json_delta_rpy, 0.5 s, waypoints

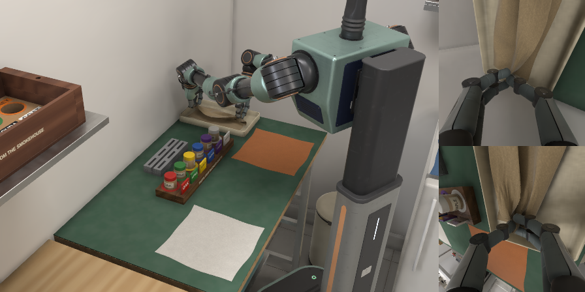R 586 -16 53, -22 41 -88, 44 -76 -47, 0, tips 0 -1 144, 12 10 146, -12 12 144. L 743 94 67, 35 -37 -86, -46 74 -50, 0, tips 0 -1 143, 12 -10 145, -12 -11 145. Base. Camera -906 1147 1106, 69 -49 -54, -57 -82 2

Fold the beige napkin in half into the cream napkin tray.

{"right": {"position": {"x": -0.8, "y": 2.0, "z": -2.4}, "rotation": {"roll": 0.2, "pitch": 0.1, "yaw": 0.0}, "thumb": {"thumb_x": 0.0, "thumb_y": 16.8, "thumb_z": -10.0}, "index": {"index_x": 0.0, "index_y": -16.4, "index_z": -6.8}, "middle": {"middle_x": 0.0, "middle_y": -9.4, "middle_z": -3.7}}, "left": {"position": {"x": -1.5, "y": -0.1, "z": -4.0}, "rotation": {"roll": -0.2, "pitch": -0.3, "yaw": 0.2}, "thumb": {"thumb_x": 0.0, "thumb_y": -14.9, "thumb_z": -9.3}, "index": {"index_x": 0.0, "index_y": 11.0, "index_z": -4.9}, "middle": {"middle_x": 0.0, "middle_y": 14.1, "middle_z": -6.4}}}
